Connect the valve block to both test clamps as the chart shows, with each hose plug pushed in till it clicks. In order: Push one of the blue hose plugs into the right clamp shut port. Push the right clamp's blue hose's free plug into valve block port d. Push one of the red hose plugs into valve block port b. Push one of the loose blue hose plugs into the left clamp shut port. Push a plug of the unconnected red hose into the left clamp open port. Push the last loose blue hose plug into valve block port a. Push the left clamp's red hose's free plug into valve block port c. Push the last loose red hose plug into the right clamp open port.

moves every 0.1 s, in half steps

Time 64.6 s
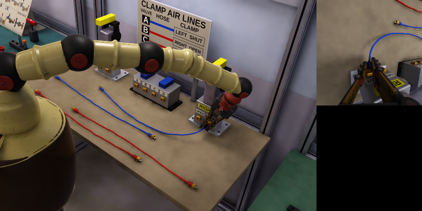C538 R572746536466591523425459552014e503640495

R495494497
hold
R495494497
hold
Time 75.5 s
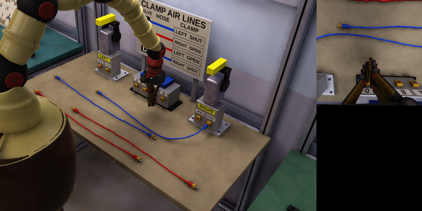C538 R510742573499600499415500553000e462594526

R448444527500462500500
R432464530500460500500
R427480535500460500500
R427490537500462500500
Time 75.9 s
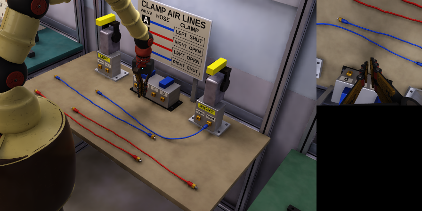C538 R496735580500600499404501526009e453586528

R427498535499462502500
R427498535502460501500
R425496533502460501500
R425496533502462501500
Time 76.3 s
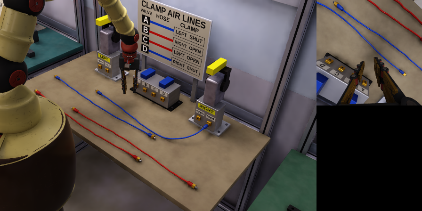C538 R480736588500600499400500497032e444584533

R427496535502462501500
R427496535502460501500
R427496535502460501500
R427496535502462501500
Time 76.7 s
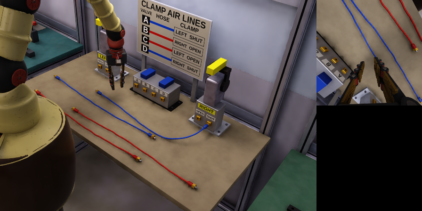C538 R464736596501600500405500469032e435584537

R428498533500462500500
R428502533499462502500
R428510533501462503500
R431518532502462501500
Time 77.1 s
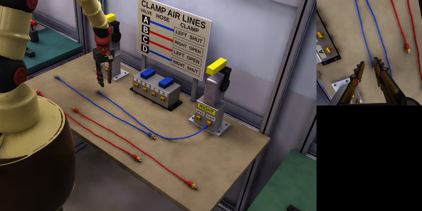C538 R449738604500600499418500443032e427585542

R434526530502462501500
R444530526502464501500
R467520515502478501500
R489506503
